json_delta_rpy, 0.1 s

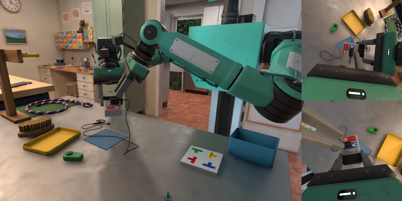R 610 -205 131, 28 39 -88, 82 -57 1, 55. L 617 -156 177, 29 -48 -83, -57 -78 25, 20. Camera 1002 281 318, -75 -59 -28, -62 78 1

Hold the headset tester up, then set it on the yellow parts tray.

{"right": {"position": {"x": 9.7, "y": -7.4, "z": -2.2}, "rotation": {"roll": 0.8, "pitch": -0.7, "yaw": -2.3}, "grip": 0.41}, "left": {"position": {"x": -3.5, "y": 5.2, "z": 12.7}, "rotation": {"roll": 0.4, "pitch": -0.1, "yaw": 0.5}}}
